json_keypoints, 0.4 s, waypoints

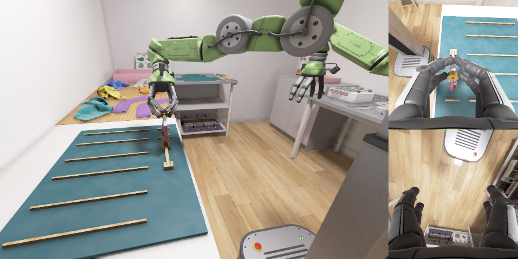R 332 -71 171, 0 0 -100, -28 96 0, 126, tips 18 -74 147, 18 74 147, -18 74 147, -18 -74 147. L 251 555 161, -69 -1 -73, -2 100 0, 0, tips 19 8 146, 18 -5 146, -18 -18 146, -18 18 147. Base. Camera -318 566 370, 88 -18 -44, -19 -98 2
{"right": {"points": [332.8, -70.6, 290.9, 352.8, -140.6, 170.8, 311.9, -0.4, 171.0], "thumb": [18.4, -73.8, 146.7], "index": [18.4, 73.7, 146.7], "middle": [-18.4, 73.7, 146.7], "ring": [-18.4, -73.7, 146.7]}, "left": {"points": [333.3, 556.4, 248.6, 250.8, 564.7, 161.3, 251.3, 544.7, 161.2], "thumb": [18.6, 8.0, 145.8], "index": [18.4, -5.0, 145.8], "middle": [-18.4, -18.1, 146.2], "ring": [-18.4, 18.3, 146.5]}, "base": [0.0, 0.0, 0.000]}

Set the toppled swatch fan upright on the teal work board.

{"right": {"points": [333.0, -70.8, 290.8, 353.1, -140.6, 170.6, 312.2, -0.4, 171.0]}, "left": {"points": [315.3, 556.3, 251.2, 235.7, 564.3, 161.2, 236.2, 544.1, 161.2], "thumb": [18.7, 5.9, 144.9], "index": [18.4, -2.2, 144.3], "middle": [-18.4, -13.7, 145.0], "ring": [-18.4, 13.8, 145.3]}}
